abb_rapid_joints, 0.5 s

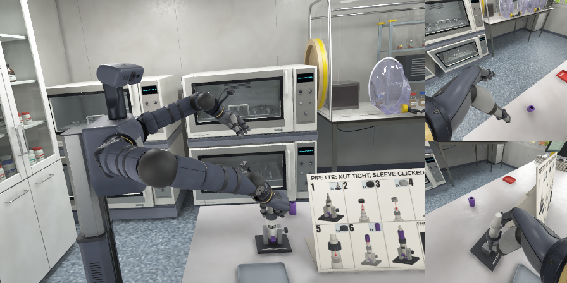R joints 109 61 -130 99 -67 22 -161, 571 -246 1029, -8 46 -88, 98 18 0, 33, tips 15 22 124, 24 70 126, 6 70 125, -10 43 56, -22 42 51. L joints 105 23 -84 110 61 -115 153, 544 71 1244, 49 -23 -84, -42 -91 0, 96, tips 15 12 123, 21 -106 124, 4 -106 125, -13 -107 122, -28 -104 102. Torso joints 777. Base. Camera 326 -1211 1554, 6 97 -25, 99 -9 -8
T_ROB_R: MoveAbsJ [108.6,61.1,-129.8,98.8,-67.1,21.6,-161.0], vmax, fine, tool0;
T_ROB_R: g_MoveTo 33.0;
T_ROB_R: Set_thumb [14.8,21.9,124.2];
T_ROB_R: Set_index [23.7,69.9,125.6];
T_ROB_R: Set_middle [6.0,69.9,124.9];
T_ROB_R: Set_ring [-10.3,43.1,56.1];
T_ROB_R: Set_little [-22.0,41.6,50.9];
T_ROB_L: MoveAbsJ [105.3,22.6,-84.1,110.5,61.5,-115.3,152.9], vmax, fine, tool0;
T_ROB_L: g_MoveTo 96.0;
T_ROB_L: Set_thumb [15.0,12.0,123.1];
T_ROB_L: Set_index [21.1,-105.7,124.2];
T_ROB_L: Set_middle [4.0,-106.2,125.3];
T_ROB_L: Set_ring [-12.5,-106.9,121.6];
T_ROB_L: Set_little [-28.1,-104.4,102.2];
Set_torso [776.9];
Set_base [0.0,0.0,0.0];

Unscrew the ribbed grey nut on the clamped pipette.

T_ROB_R: MoveAbsJ [107.5,63.3,-128.1,107.2,-113.8,24.0,-105.3], vmax, fine, tool0;
T_ROB_R: g_MoveTo 43.4;
T_ROB_R: Set_thumb [15.4,16.2,124.3];
T_ROB_R: Set_index [24.6,76.7,125.8];
T_ROB_R: Set_middle [6.0,75.7,125.2];
T_ROB_R: Set_ring [-10.8,42.7,55.7];
T_ROB_R: Set_little [-21.6,41.6,50.8];
T_ROB_L: MoveAbsJ [105.1,22.5,-84.3,110.6,61.3,-115.2,153.2], vmax, fine, tool0;
T_ROB_L: Set_thumb [15.0,11.9,123.1];
T_ROB_L: Set_index [21.1,-105.6,124.2];
T_ROB_L: Set_ring [-12.6,-106.9,121.5];
Set_torso [780.0];
Set_base [0.1,0.0,0.0];
